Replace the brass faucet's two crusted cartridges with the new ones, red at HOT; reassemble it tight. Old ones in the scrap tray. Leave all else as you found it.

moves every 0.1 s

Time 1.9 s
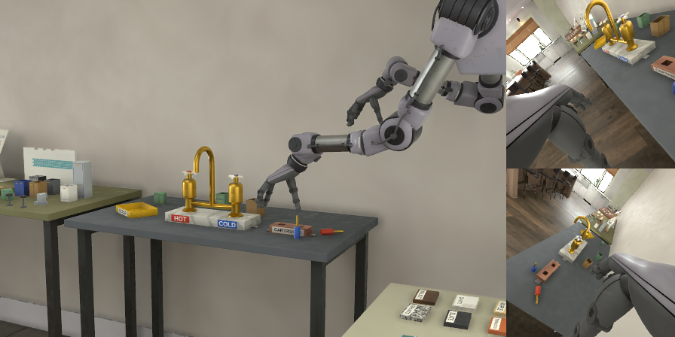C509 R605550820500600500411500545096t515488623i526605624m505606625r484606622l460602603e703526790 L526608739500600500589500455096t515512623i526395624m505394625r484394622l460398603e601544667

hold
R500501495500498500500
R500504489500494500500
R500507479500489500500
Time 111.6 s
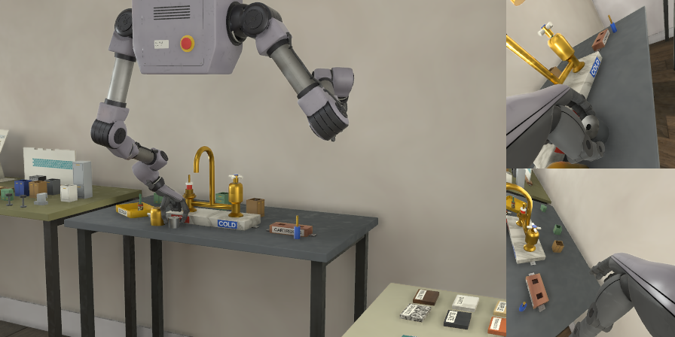C509 R569560794500600500490500599096t515488623i526605624m505606625r484606622l460602603e556539695 L430642836500600500404500474043t515482624i523424625m505425625r489460566l473463559e388554765

Lt500496500i500505500m500505500
Lt500496500i500505500m500505500
Lt500501500i500504500m500505500
Lt500499500i500501500m500501500
Lt501489498i500504499m500504498r500500499l500500499
Lt502478495i499507498m500508497r500500497l500500498
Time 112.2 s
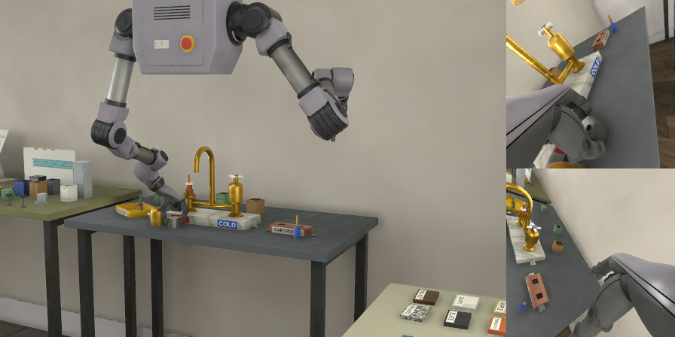C509 R569560794500600500490500599096t515488623i526605624m505606625r484606622l460602603e557539695 L430642836500600500404500474037t515481625i523429625m505429625r489460566l473463559e388554765

Lt502472493i499511498m500511496l500500497
L500499500t502475493i499511497m500512496r500500497
L500494500t502474493i499513497m500513496r500500497l500500498
L500486500l500500498
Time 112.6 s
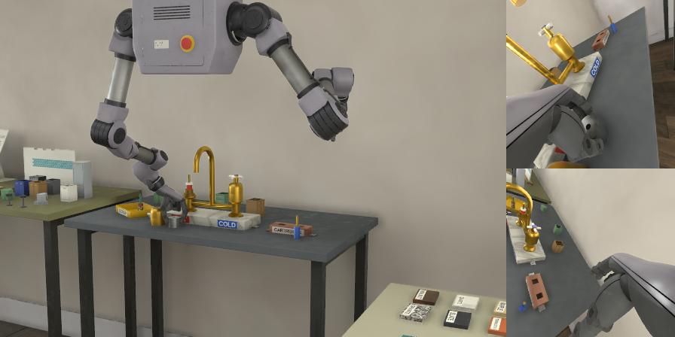C509 R569560794500600500490500599096t515488623i526605624m505606625r484606622l460602603e556539695 L430641836500600500404500474034t515478624i523430625m505429625r489460562l473463556e387554764

L500475501r500500497l500500498
L500465501
L500458501r500499497l500499498
L500452503
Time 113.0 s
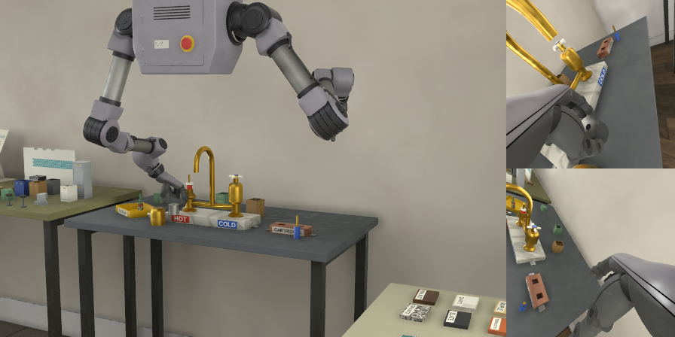C509 R569560794500600500490500599096t515488623i526605624m505606625r484606622l460602603e557539695 L430627836500600500404500474034t515478624i523430625m505429625r489460559l473462554e382551760

L498452509
L497454517r500499498l500499498
L498460528
L500469537
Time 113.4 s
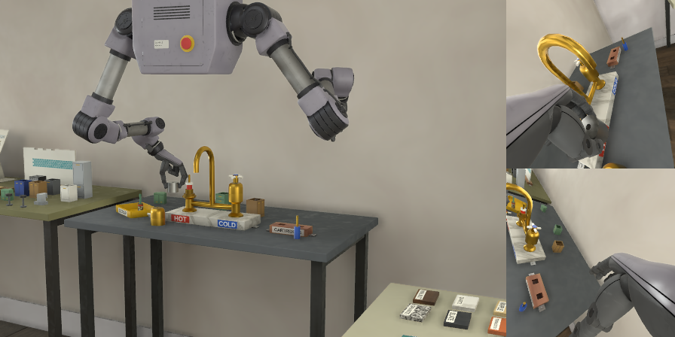C509 R569560794500600500490500599096t515488623i526605624m505606625r484606622l460602603e557539695 L429608843500600500404500474034t515479624i523430625m505429625r488458556l472461551e373548766

L505474543
L507479545
L509482543
L509484539
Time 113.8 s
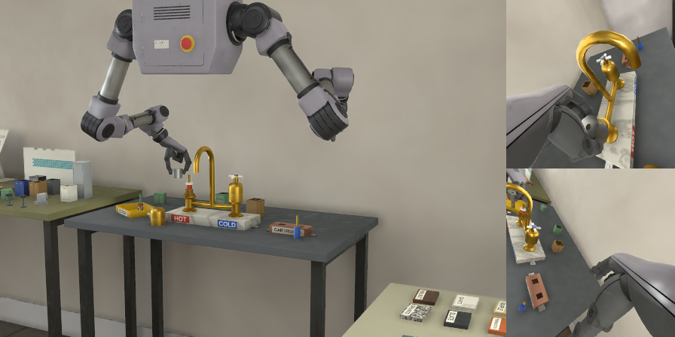C509 R569560794500600500490500599096t515488623i526605624m505606625r484606622l460602603e556539695 L432598862500600500404500474034t515479624i523430625m505429625r488458556l472461551e377549784

L507488530
L504492518
L502496507
L501499502
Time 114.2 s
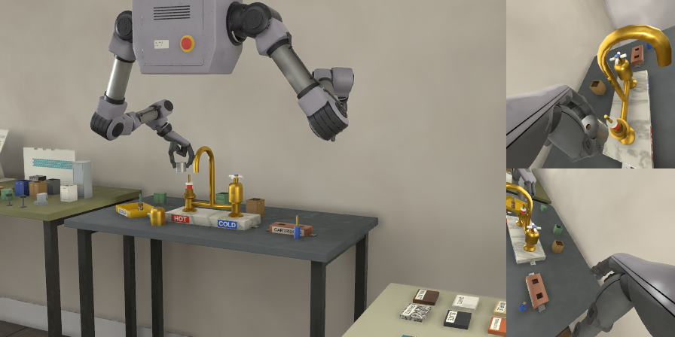C509 R569560794500600500490500599096t515488623i526605624m505606625r484606622l460602603e556539695 L434594871500600500404500474034t515479624i523430625m505429625r488458556l472461551e381549792

hold
hold
L505499498
L510500495
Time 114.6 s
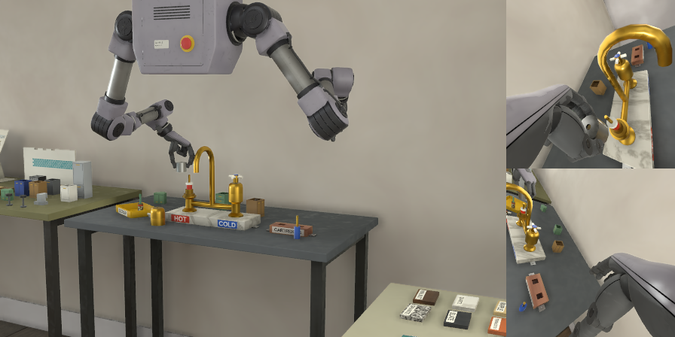C509 R569560794500600500490500599096t515488623i526605624m505606625r484606622l460602603e556539695 L435595870500600500404500474034t515479624i523430625m505429625r488458556l472461551e382549791

L517502491
L520506489
L515513492
L507520497
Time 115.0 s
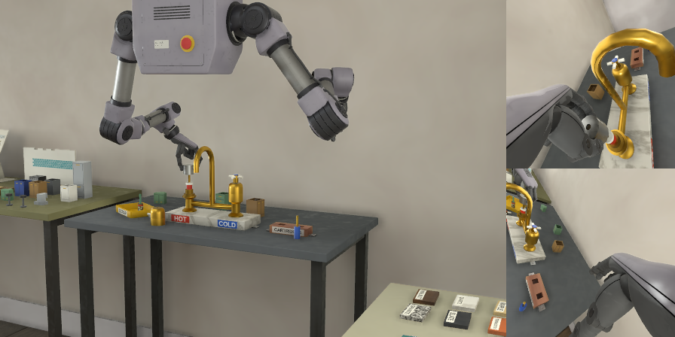C509 R569560794500600500490500599096t515488623i526605624m505606625r484606622l460602603e556539695 L442598867500600500404500474034t515479624i523430625m505429625r488458556l472461551e390553787

L501519500
L500516500
L500512500
L500509500
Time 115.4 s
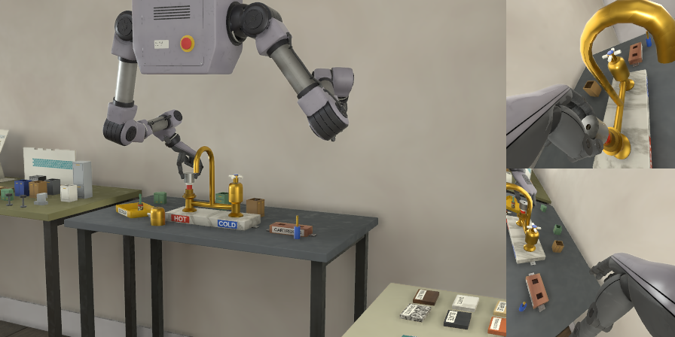C509 R569560794500600500490500599096t515488623i526605624m505606625r484606622l460602603e556539695 L442605866500600500404500474034t515479624i523430625m505429625r488458556l472461551e393553787

hold
L500501500
hold
hold
L499503500
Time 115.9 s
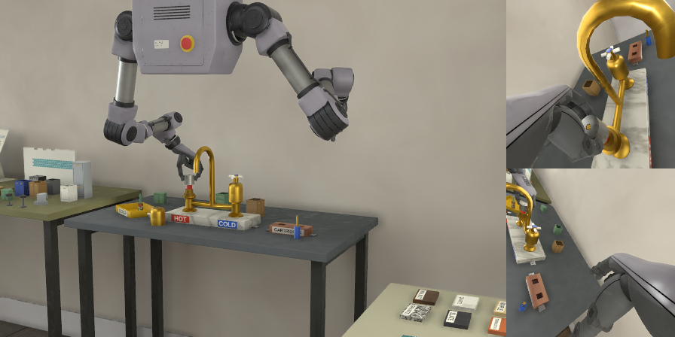C509 R569560794500600500490500599096t515488623i526605624m505606625r484606622l460602603e556539695 L442606866500600500404500474034t515479624i523430625m505429625r488458556l472461551e393553787

L499506501
L500509501
L500510500
L500509500
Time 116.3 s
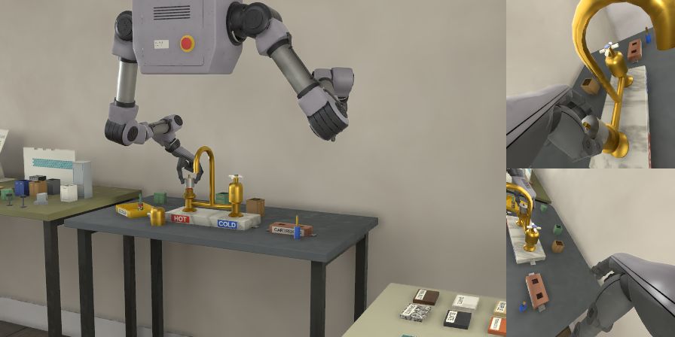C509 R569560794500600500490500599096t515488623i526605624m505606625r484606622l460602603e556539695 L442610867500600500404500474034t515479624i523430625m505429625r488458556l472461551e394553787

L500508500500503500500
L500504501500521500500
L499501501500540500500
L499502501500550500500
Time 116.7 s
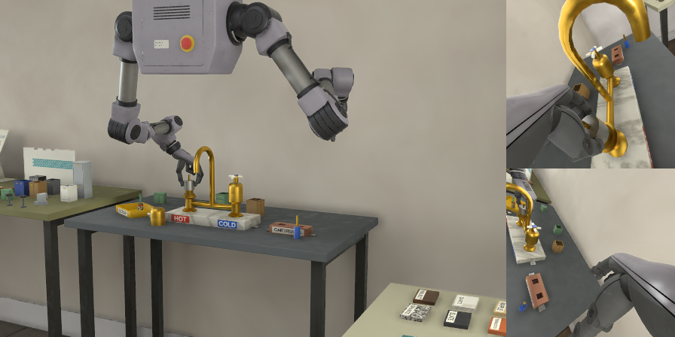C509 R569560794500600500490500599096t515488623i526605624m505606625r484606622l460602603e556539695 L442612867500600500400500503034t516479624i523430625m505429625r488458556l472461551e396552794

L500501501500549500500
L500501501499530500500
L500501501499511500500
hold
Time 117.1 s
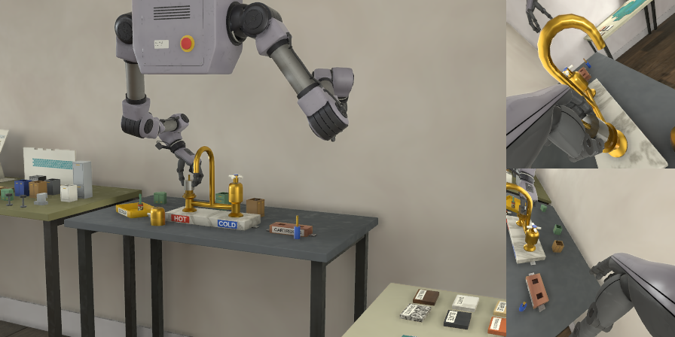C509 R569560794500600500490500599096t515488623i526605624m505606625r484606622l460602603e556539695 L442612867500600500412500548034t516478624i523430625m505429625r488458556l472461551e404549805

hold
Lt500480495i499510498m500510497r500499500l500499500
L500500501t500493499i500503499m500503499
Lt500501500i500499500m500499500r500501500l500501500
L500500501500498500500r500501500l500501500
L500500500500485500500t500501500
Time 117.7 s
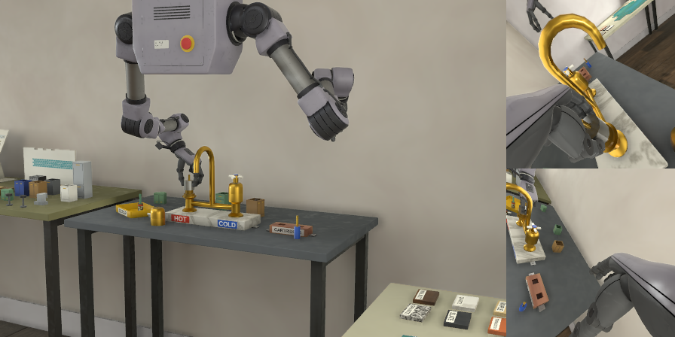C509 R569560794500600500490500599096t515488623i526605624m505606625r484606622l460602603e556539695 L442612867500600500411500545038t517480624i523428625m505428625r488458556l473461551e404549805

L500500500500471500500i500499500m500499500
L499501499500464500500t500502500i500498500m500497500
L500500500500463500500t499506500i501494500m500494500r500501503l500501502
L500500500501464500500t499509500i501491500m500491500r500501505l500501505
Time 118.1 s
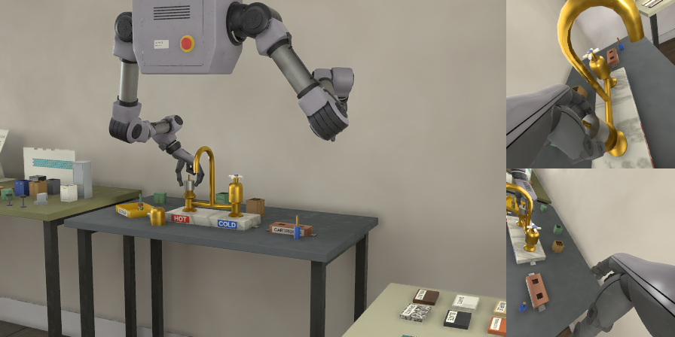C509 R569560794500600500490500599096t515488623i526605624m505606625r484606622l460602603e557539695 L442612867500600499400500501043t516483625i523425625m505425625r488459556l473461551e396552794

L503501498501466500500t499510500i501489500m500489500r500500507l500500506
L518503492500479500500t499510500i501489500m500489500r500501506l500501505
L530504489500492500500t500510500i501490500m500489500r500501505l500500504
L519503502
